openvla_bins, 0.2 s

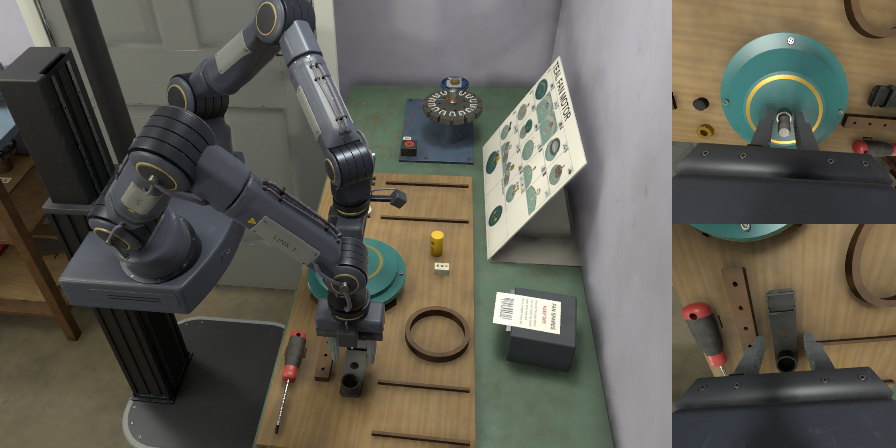R 31 231 1106, 7 75 66, 99 5 -16, 52. L 38 61 1243, 6 75 66, -15 66 -73, 27. Base. Camera 958, -6 -75 -66

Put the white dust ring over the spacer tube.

128 128 128 128 128 128 121 126 107 114 128 128 128 62 128 128 128
